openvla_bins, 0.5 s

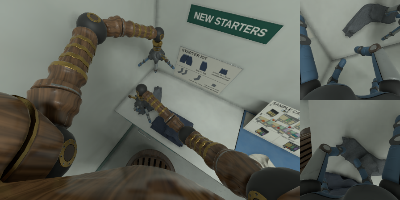R -68 80 1002, -3 54 84, 89 -37 27, 43, tips 0 -31 178, 146 0 158, 0 31 179, -146 0 157. L 52 -277 947, 0 52 85, -12 85 -52, 46, tips 0 32 179, 146 0 157, 0 -33 179, -146 0 158. Base. Head 10 58. Camera 1735, 0 -52 -85

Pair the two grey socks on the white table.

125 137 139 132 133 125 56 128 128 128 128 128 128 128 128 128 128 128 128 128 128 128 128 128 128 60 128 128 128 128 128 128 128 128 128 128 128 128 128 128 128 128 128
